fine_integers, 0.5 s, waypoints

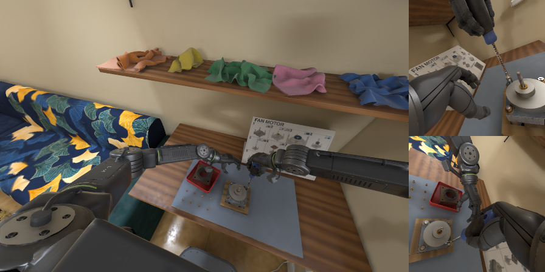R 476 -71 249, -4 -2 -100, 63 77 -4, 21, tips 13 21 104, 20 55 105, 6 54 105, -9 37 47, -18 36 43. L 518 12 141, -4 -43 -90, -51 79 -35, 49, tips 13 -8 104, 20 -70 106, 5 -70 105, -8 -34 55, -18 -33 50. Base. Camera 131 26 755, 66 23 -71, 33 -94 0
47554,-7136,24879,-10451,-29312,558,2115,1318,2082,10446,2023,5493,10539,565,5421,10527,-879,3652,4726,-1847,3560,4264,51823,1234,14127,7595,-28215,6146,4891,1262,-847,10449,1968,-6987,10560,538,-7007,10536,-807,-3388,5547,-1801,-3261,4999,0,0,0

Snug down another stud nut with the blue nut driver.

47850,-7141,25191,-192,-31232,363,626,1562,4394,9718,1810,4184,10115,524,4513,10191,-897,3588,4758,-1812,3557,4260,51851,1271,14121,7596,-28211,6150,4956,1265,-854,10450,1969,-7003,10561,539,-7022,10538,-810,-3383,5521,-1787,-3262,5007,0,2,2
